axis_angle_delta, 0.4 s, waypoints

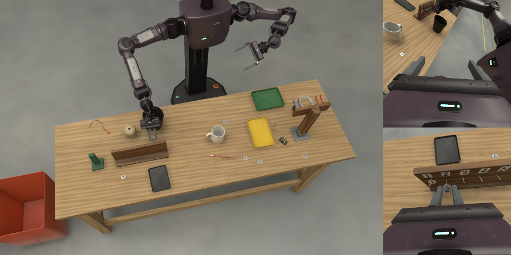R 602 -521 103, 68 -8 -73, -12 -99 0, 24. L 386 99 334, -7 -88 -47, -90 -15 42, 110. Base. Camera 1427 -558 1729, -45 15 -88, 32 95 0

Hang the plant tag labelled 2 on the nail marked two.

right position: 0.4 0.0 -0.1; rotation: -0.08 -0.92 -0.39 0.1; gripper: 1.9
left position: 0.0 0.0 0.0; rotation: -0.67 -0.74 0.06 0.1
